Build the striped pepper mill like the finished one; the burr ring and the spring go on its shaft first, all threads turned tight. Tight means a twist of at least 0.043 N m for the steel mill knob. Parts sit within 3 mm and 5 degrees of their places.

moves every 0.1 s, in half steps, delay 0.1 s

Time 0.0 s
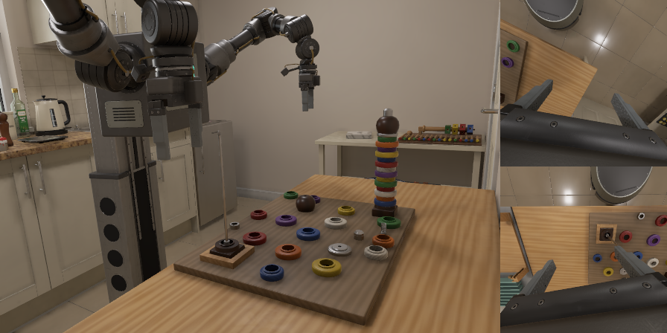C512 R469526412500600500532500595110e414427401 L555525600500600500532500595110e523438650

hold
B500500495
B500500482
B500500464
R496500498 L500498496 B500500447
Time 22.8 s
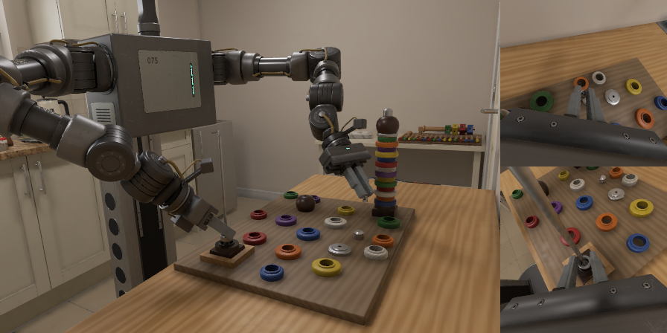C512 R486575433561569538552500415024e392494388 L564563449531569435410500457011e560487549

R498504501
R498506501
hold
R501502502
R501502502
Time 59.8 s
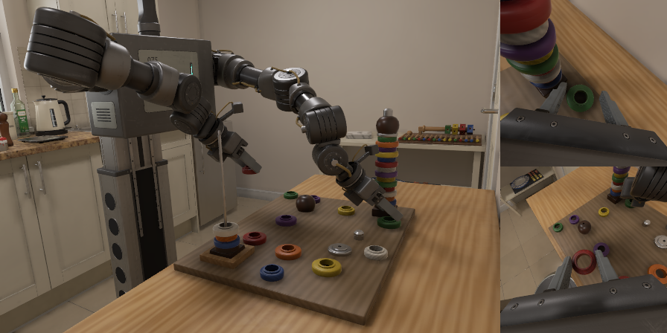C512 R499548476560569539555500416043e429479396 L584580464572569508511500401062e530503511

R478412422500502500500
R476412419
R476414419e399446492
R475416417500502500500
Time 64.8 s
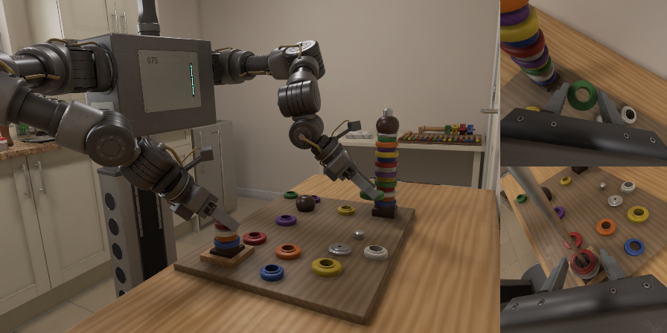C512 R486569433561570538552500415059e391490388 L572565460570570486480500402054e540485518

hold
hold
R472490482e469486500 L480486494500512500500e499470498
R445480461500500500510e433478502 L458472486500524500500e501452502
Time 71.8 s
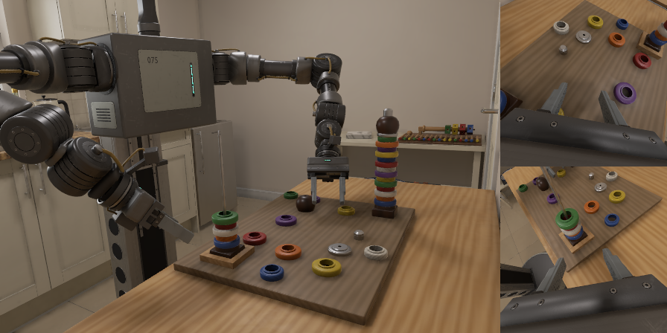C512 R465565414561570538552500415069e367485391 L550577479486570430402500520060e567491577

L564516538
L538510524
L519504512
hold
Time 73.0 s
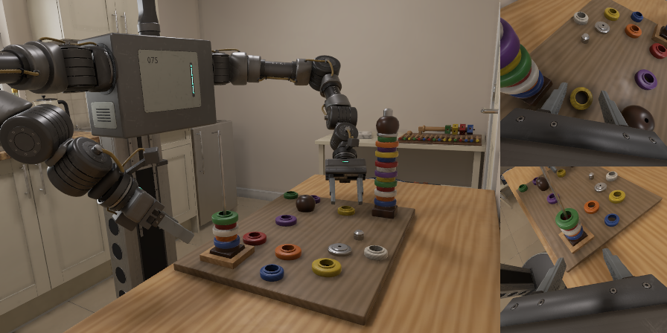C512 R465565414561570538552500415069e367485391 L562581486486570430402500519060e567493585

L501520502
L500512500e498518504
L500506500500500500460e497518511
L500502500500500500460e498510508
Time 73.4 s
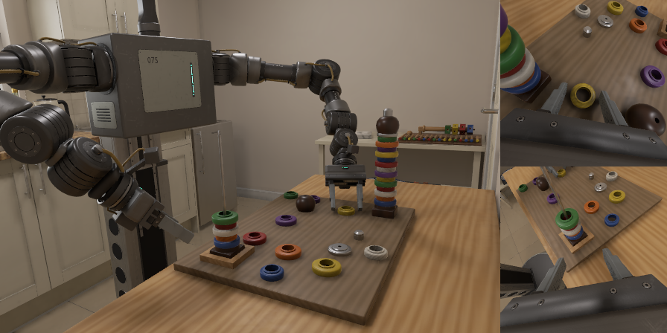C512 R465565414561570538552500415069e367485391 L562585486487570430402500518060e567496584

L501500502500502500460
L500498500500502500460
L500500500500500500490
L500500500500500500490
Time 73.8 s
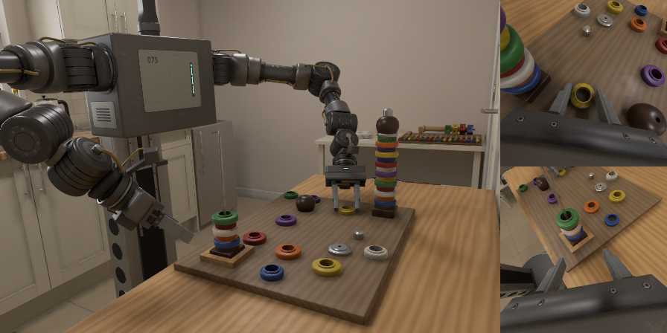C512 R465565414561570538552500415069e367485391 L562585486486570430402500519044e566498585

L499494498500500500490
L495466496
L488436491
L469414479
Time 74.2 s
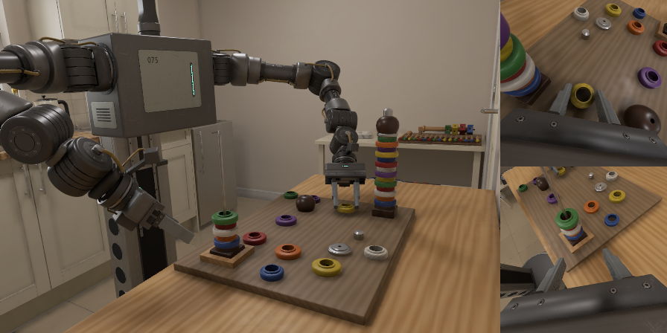C512 R465565414561570538552500415069e367485391 L562581486486570430402500519044e567496586

L447410464
L432412450500502500500
L423420444e501450452
Re502496499 L420426443500502500500e498450443
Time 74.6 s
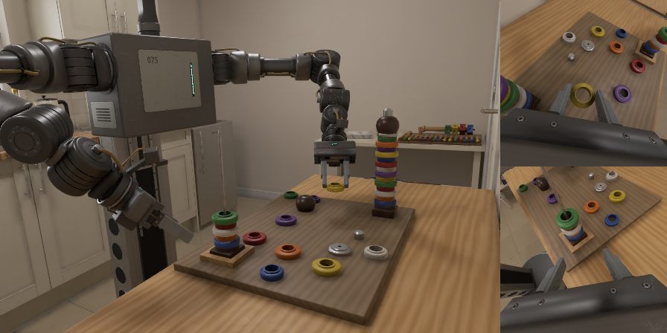C512 R465565414561570538552500415069e367485391 L551564479486570430402500519044e567487584

L419428442500502500500e494450438
L420430443e491452435
L420428443500502500500e485450427
L419426442e481444427
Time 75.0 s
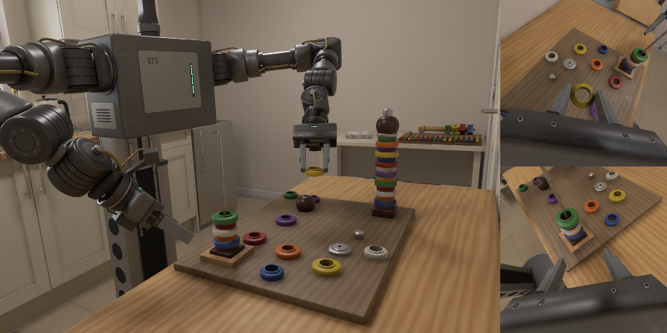C512 R465565414561570538552500415069e367485391 L536550467486570430402500520044e566477572

L418428443500502500500
L419428442
L419426442500502500500
L420428443
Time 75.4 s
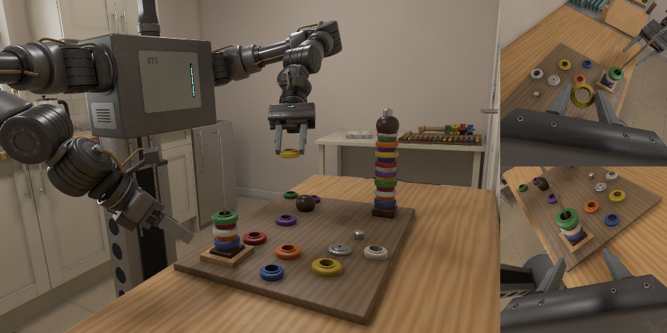C512 R465565414561570538552500415069e367485391 L520536456485570430402500521044e562467557

L420428443e452438426
L418430443498502501500e445438426
L417432441
L413444439
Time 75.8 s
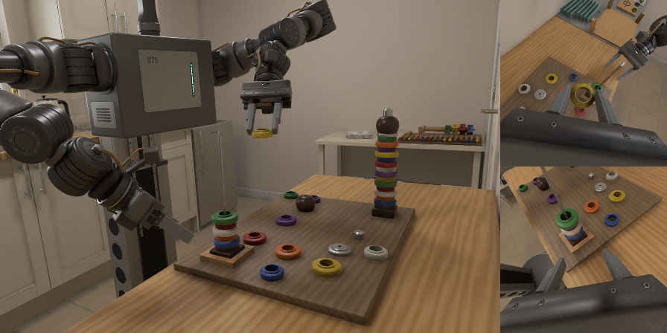C512 R465565414561570538552500415069e367485391 L504522445484570430403500522044e552455542

L412456437
L418476443
L433492452500502500500
L462500472
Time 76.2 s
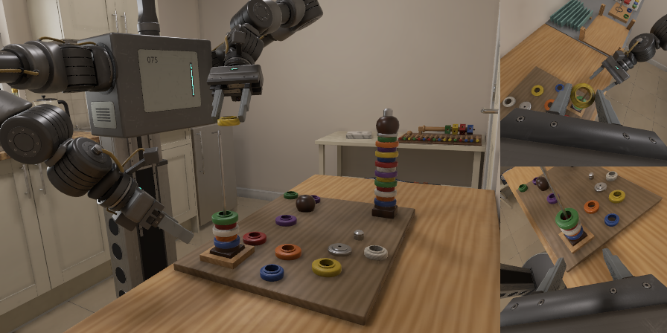C512 R465565414561570538552500415069e367485391 L487515433483570430403500523044e539448528

L486500490
hold
L502498503
hold
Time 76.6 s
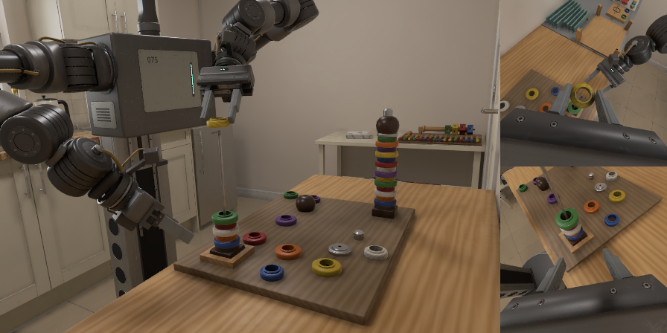C512 R465565414561570538552500415069e367485391 L484515430483569430403500523044e536448523

hold
L500532500
L500566500e504538483
L500594500
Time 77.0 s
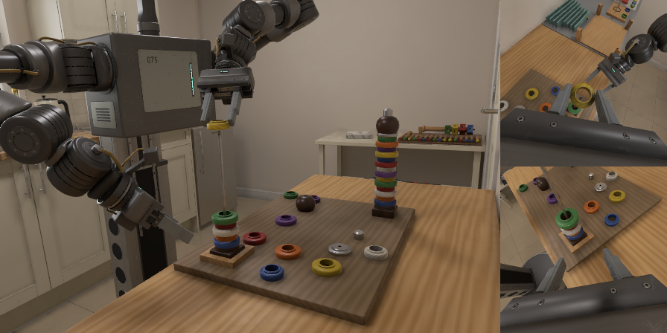C512 R465565414561570538552500415069e367485391 L484518430483570430403500523044e536449523

L500600500
L498606501
L499608503
L501606502
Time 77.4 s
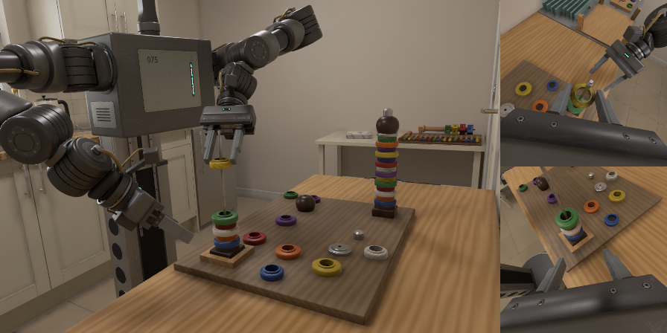C512 R465565414561570538552500415069e367485391 L483538430483570430403500524044e538462519

L501600502e502578487
L501586502e497562488
L499568503
L500544500
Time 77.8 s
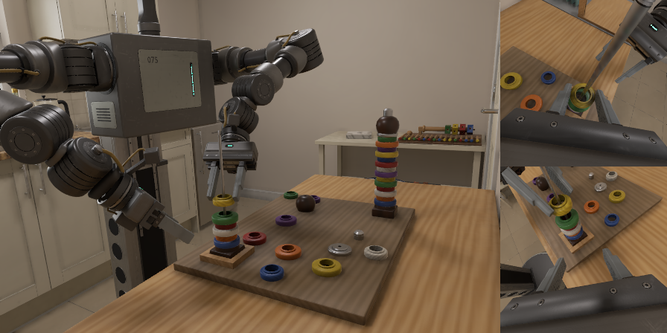C512 R465565414561570538552500415069e367485391 L484557430483570430403500523044e538478516

L500526500
L500512500
L501504502500500500516
hold
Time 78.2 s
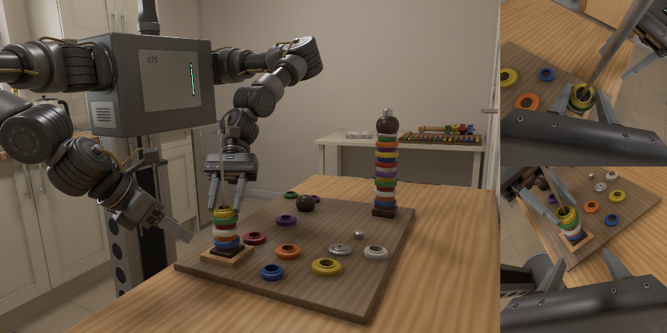C512 R465565414561570538552500415069e367485391 L484561430483569430403500523044e538483516

L500504500
hold
hold
hold
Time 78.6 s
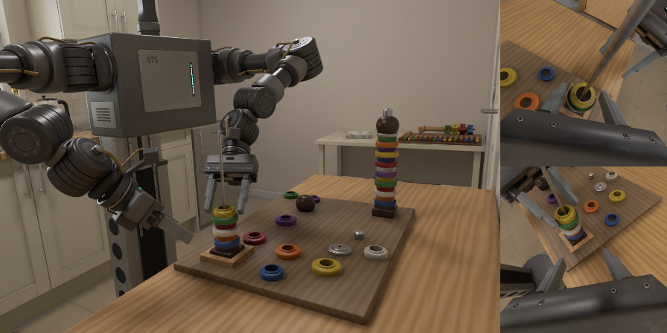C512 R465565414561570538552500415069e367485391 L484562430483569430403500523060e538483516

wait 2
R503472508500504500500 L510490531
R504446521500510500500 L525484560500498500500
R508438554499516498500 L559488569500492500500
R509450586500518500500 L591500552500486500500
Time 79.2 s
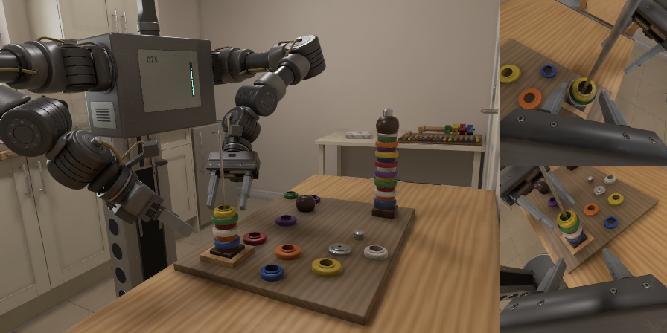C512 R465560415562570536550500413069e365483392 L486561435483570430403500523060e542481520

R513468605500520500500 L612518518500480500500e541506552
R518484606500520500500 L618530486500480500500
R529500604500520500500 L618536467500480500500
R542510599502518499500 L615534462500480500500
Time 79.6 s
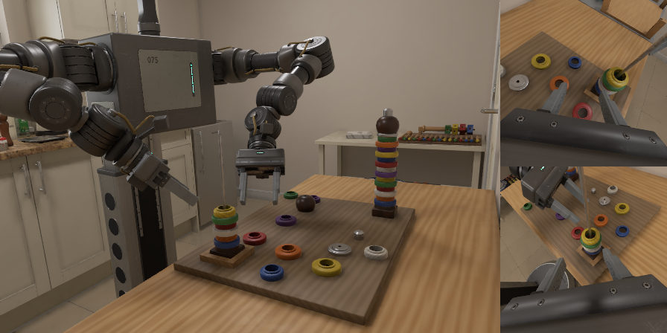C512 R468553434566570527538500407069e368483391 L505563441491569429401500512060e550482530

R560522590502520499500e649520483 L617536465500480500500
R572532578500520500500e668526495 L617536465500480500500
R582540564498520501500 L619536464500480500500
R587546554500520500500 L616536464500478500500
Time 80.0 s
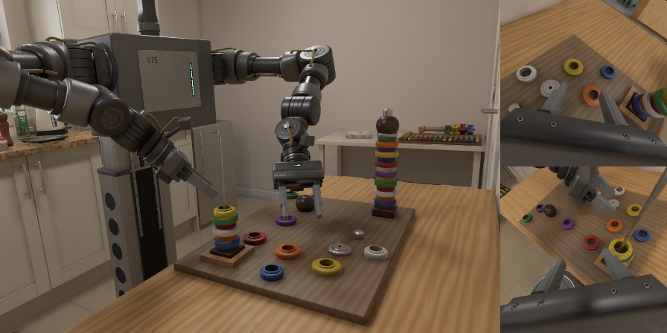C512 R478557451570569518525500403069e395487388 L528570433501570428400499499060e551489532

R590548548500520500500 L615534462499478498500
R589550549500520500500 L612532464499480498500e477534474
R589548549499520498500 L594528470499486498500
R589548549499520498500e634524572 L573522478500490500500
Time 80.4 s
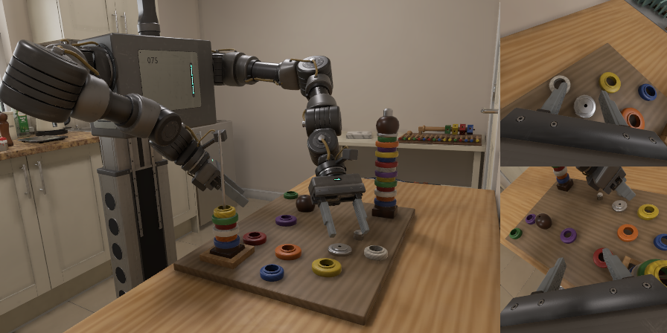C512 R496566461571570509512500401069e426494395 L551577426511570429401500485060e549496529

R589548549500520500500e626522582 L541512486
R585546546500518500500e609522585 L519504493
R572540540500514500500e580526573 L505500497
R553530528500510500500 L502500499499498498500
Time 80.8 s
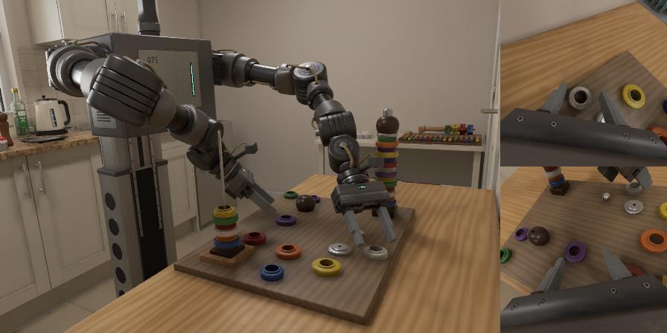C512 R514576471572570499499500400069e451499410 L561580423514570430402499481060e545500526

R531518516
R514510508
hold
hold
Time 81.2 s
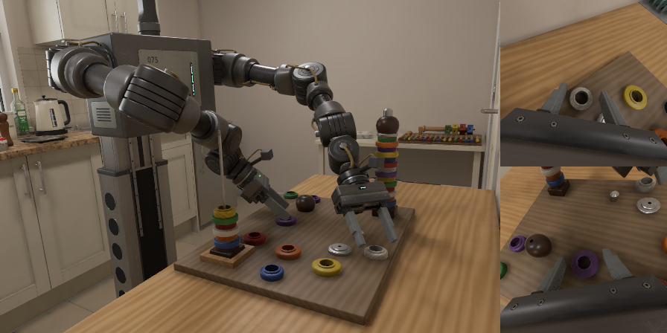C512 R521580475572570496494500400069e458502418 L562580423515569429402500480060e545500526

R500498500
hold
hold
R500500500
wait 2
R498512501
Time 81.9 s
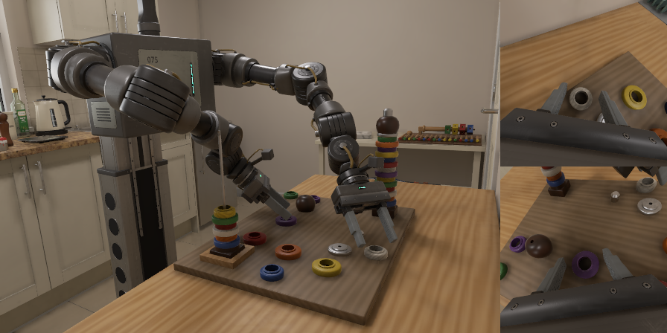C512 R521580475572570496494500400069e458502418 L562580423515569429402500480060e545500526

R498522501
R498526501498498501500
R500518500
R499512503500498500500
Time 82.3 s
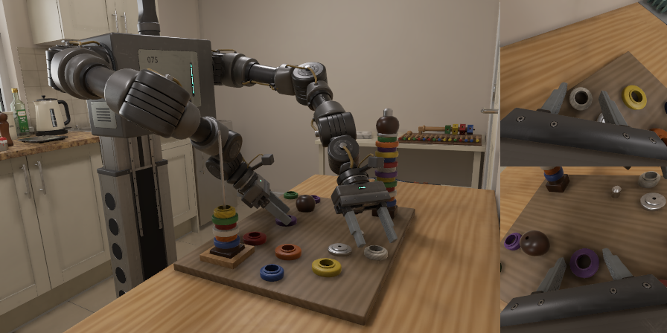C512 R521584476572570496495500400069e458505418 L562580423515569430402500480060e545500526

R498506501500500500460
R500502500500502500460
R500500500500502500460
R500500500500502500460
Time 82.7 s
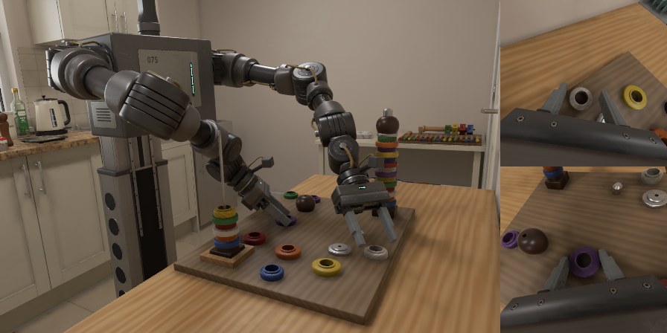C512 R521585476571570496495500400054e458506418 L562580423515569429402500480060e545500526

R500500500500500500490
R500500500500500500490
R500494500500500500490
R500468500500498500500
R499434498500494500500
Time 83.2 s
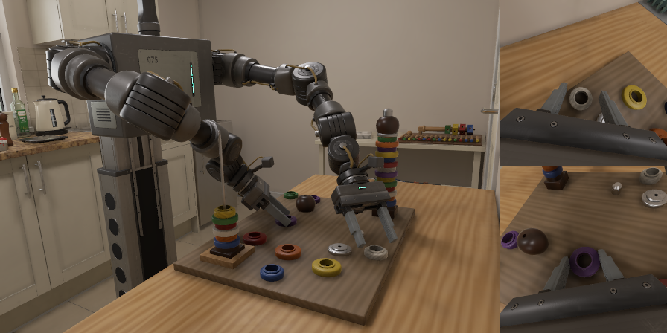C512 R521585476571570496494500400053e458506418 L562580423515569429402500480060e545500526

R496404493500488500500e496424474
R488390488500482500500e485404465
R478388476500478500500e461398451
R469392465500476500500e434406442
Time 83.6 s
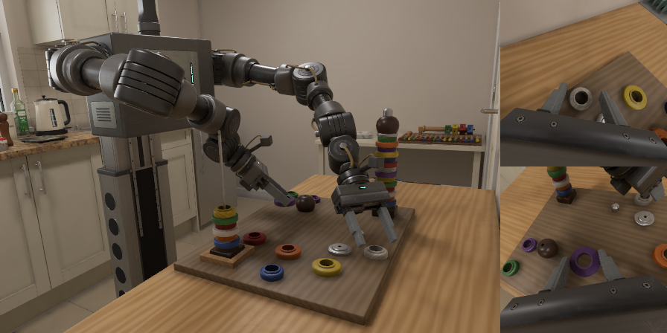C512 R520569474572570501502500400053e456493414 L562580423515569429402500480060e545500526

R462398453500476500500e412418434
R456406447500476500500e396428435
R453408442500476500500e381438437
R452410441500476500500e375442446
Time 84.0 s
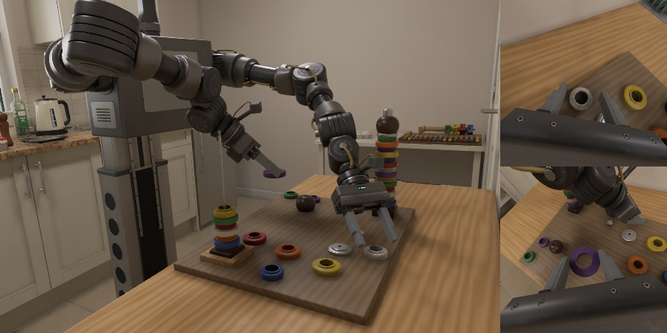C512 R513548466571570512518500402053e441476402 L562580423515569429402500480060e545500526

R452410441500476500500e371448455
R452412441500476500500e374450467
R449412440501476502500
R447416437501476502500
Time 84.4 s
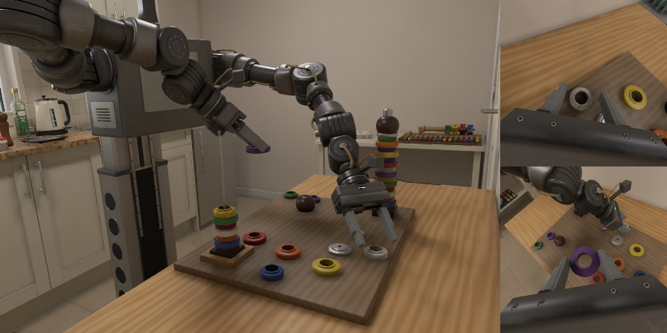C512 R504531454568570524533499406053e416465393 L562580423515569429402500480060e545500526

R443428430500478500500
R439442425500478500500
R441468428500482500500
R451486439501488502500e426510501
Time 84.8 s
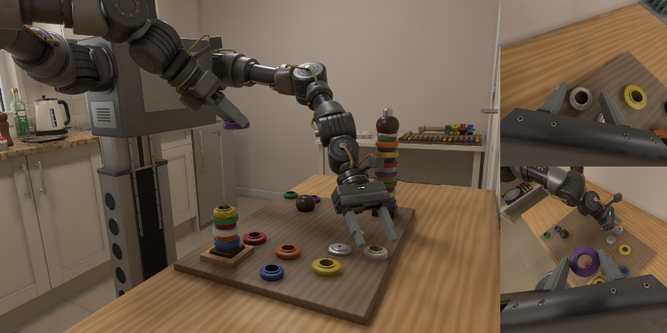C512 R492516441563570534548499412053e392462390 L562580423515569429402500480060e545500526

R472500463e458506500
R491502485500498500500e485500502
hold
R501500502
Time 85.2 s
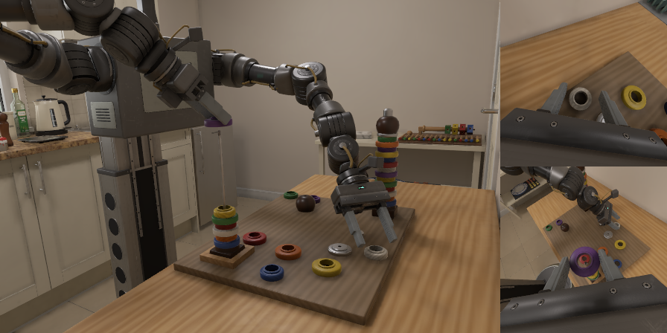C512 R485515433561570538553500415053e382463391 L561580423515569429402500480060e545500526

hold
R498516501 L500504500
R498544501 L501516502
R498574501 L500526504500498500500
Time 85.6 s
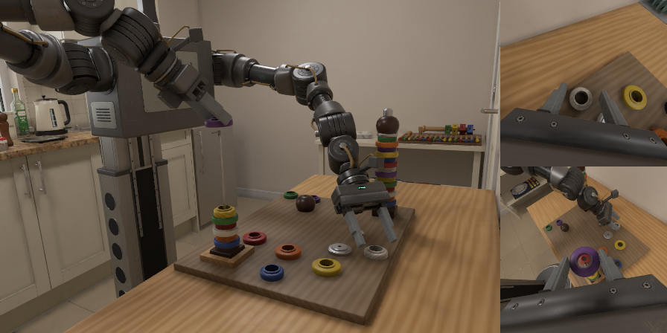C512 R485515433561569538553500415053e382463391 L562580423515569429402500480060e545500526

R500590500 L500526504
R499600498 L501516502
R498600501e516546495 L501506502
R498598501 L500502500500500500460
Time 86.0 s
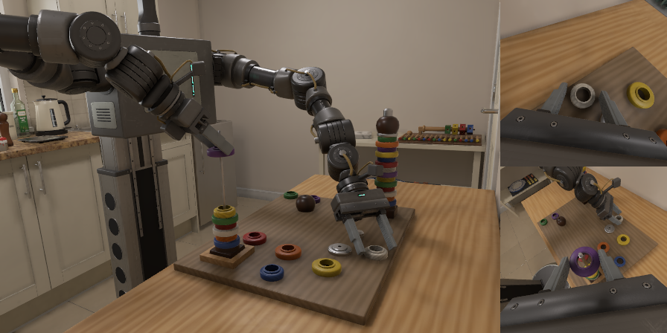C512 R485532433561570538553500415053e384472389 L562585423515569430402500479060e544504526

R498596501 L501502502500502500460
R500588500 L500500500500502500460
R500572500 L500500500500502500460
R500550500 L500498500500500500460
